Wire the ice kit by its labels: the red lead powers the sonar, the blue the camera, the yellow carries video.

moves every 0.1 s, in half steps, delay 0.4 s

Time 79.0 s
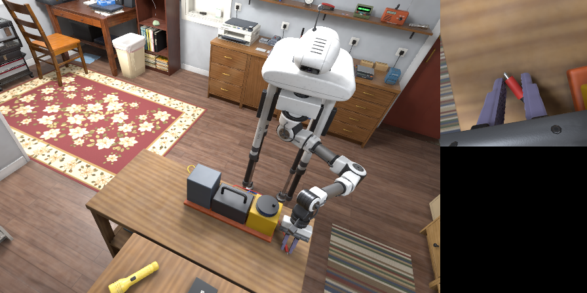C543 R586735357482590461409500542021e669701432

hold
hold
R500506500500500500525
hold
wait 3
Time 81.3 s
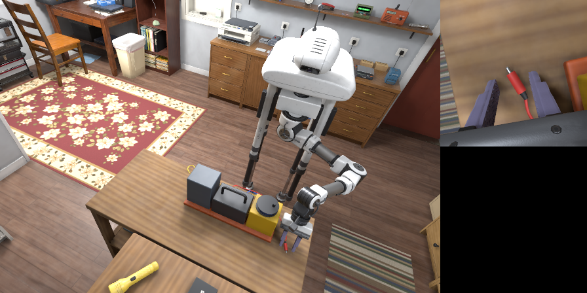C543 R588734360482590461409500542040e670702433

hold
hold
hold
hold
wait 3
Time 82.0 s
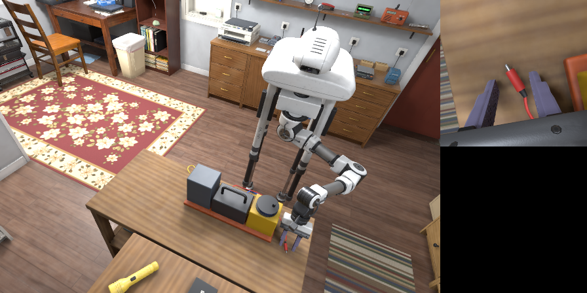C543 R588735360482590461409500542040e671702434

hold
hold
R499488498
R502468499
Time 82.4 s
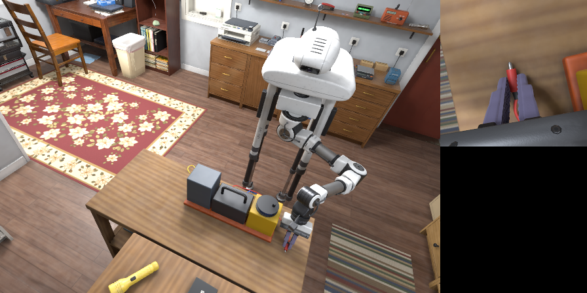C543 R588735360482590461409500542011e671702434

R512440505
R524424517
R539428541
R545444565e541486544
R526464590
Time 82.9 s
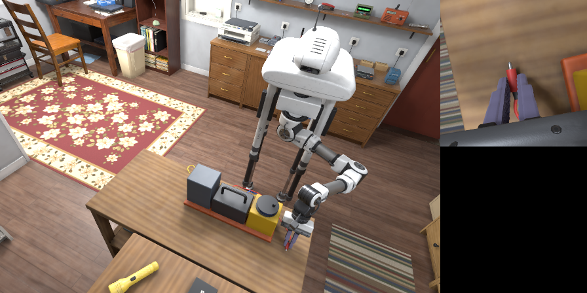C543 R588731360482591461409500542011e670700434

R501480606
R483488610
R476492610
R461494603
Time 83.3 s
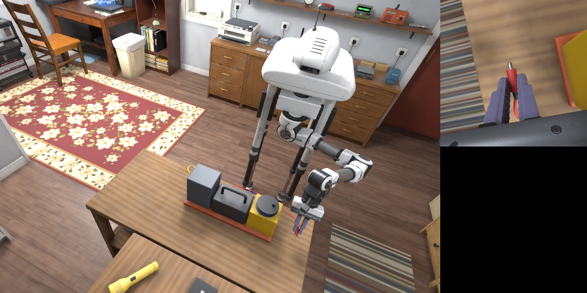C543 R596717370482590461409500542011e676694440

R444496597
R424500584
R413502570
R404504559
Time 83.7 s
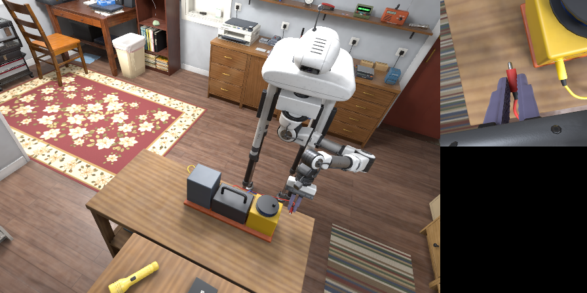C543 R592714393482590460409501542011e682692447

R401506552e414460425
R399506548500498500500e400460424
R398506546
R397506545
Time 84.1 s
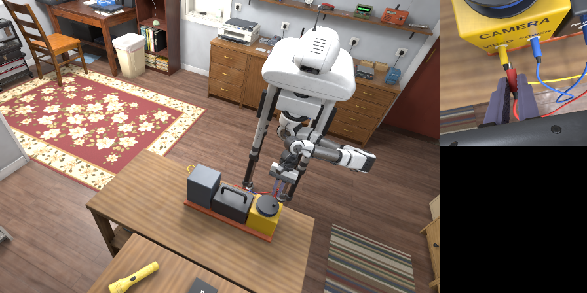C543 R576714409482590461409501542011e676686440

R397506540
R400508534501498502500
R408508527
R430506521
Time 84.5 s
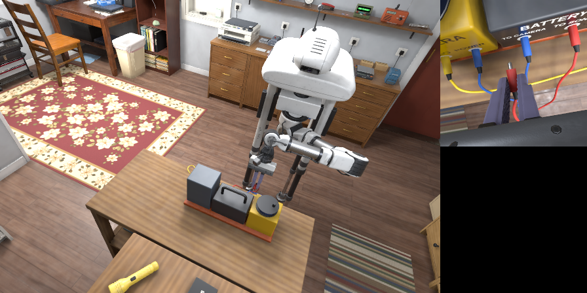C543 R555715420483590461409501541011e656676425

R453504513500500500500
R476502506
R492500502
hold
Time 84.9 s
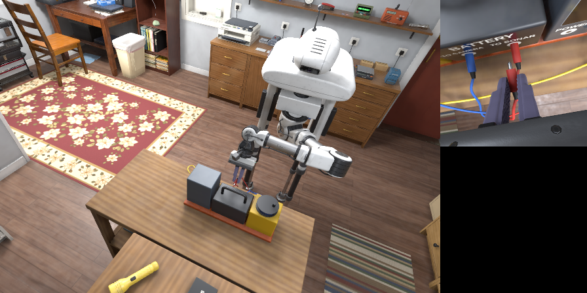C543 R535717426483590461408500540011e631669416

hold
R486506503
R468514508
R455520512
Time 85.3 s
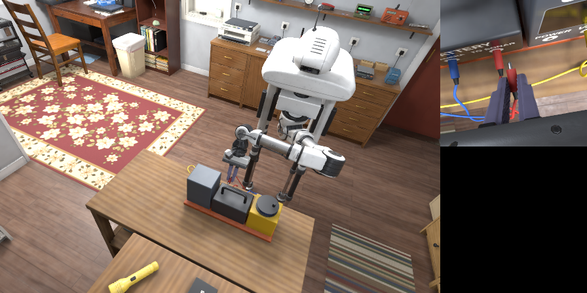C543 R530717428483590461408500540011e623668415

R450520512
R449520511
R452518507e448510495
R466512495e469512496
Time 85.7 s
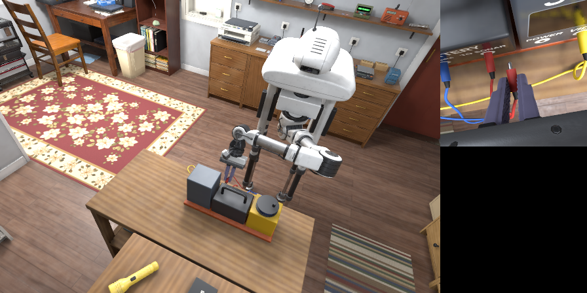C543 R526719429483591461408500540011e620668414

R480504483
R488500477
R491500478
R491500478
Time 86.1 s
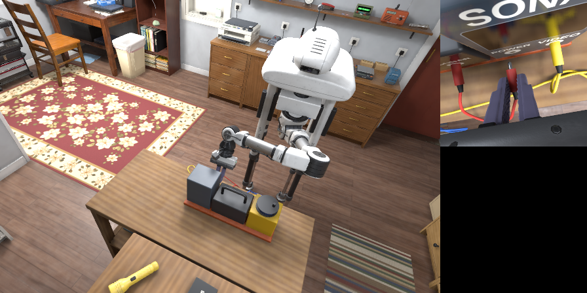C543 R516723431483591461408500540011e608669413

R491500473
R492500475
R493500481
hold
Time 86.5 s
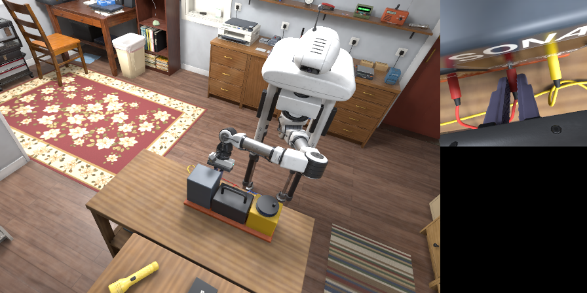C543 R514723428483591462408500540011e606670413

hold
R498500492
R502500499
R503500501
R503500501
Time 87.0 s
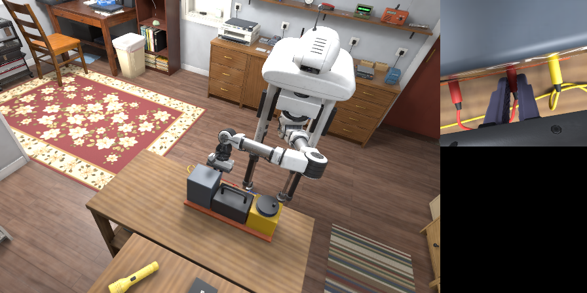C543 R513723427484591463409500541011e606670413

hold
hold
R503500501500500500519
hold
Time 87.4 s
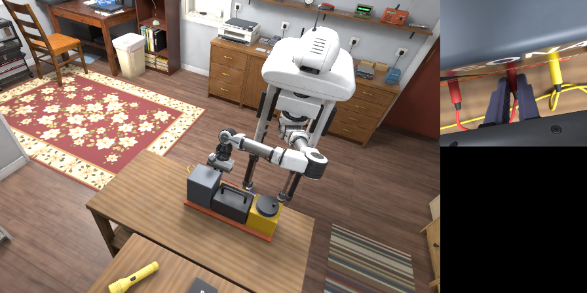C543 R513723427483591461408500540011e606670413

hold
hold
hold
hold
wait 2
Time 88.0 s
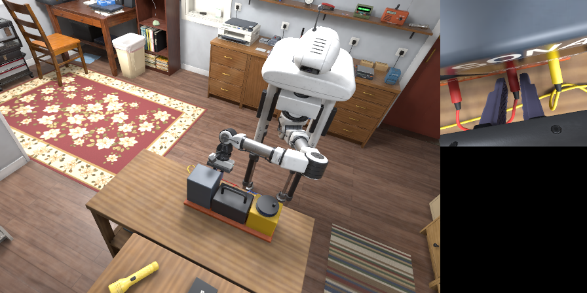C543 R514723427483590461409500540025e607670413

R503486505
R504470512
R509452522
R515438533
R522428547
R525428557e498464514
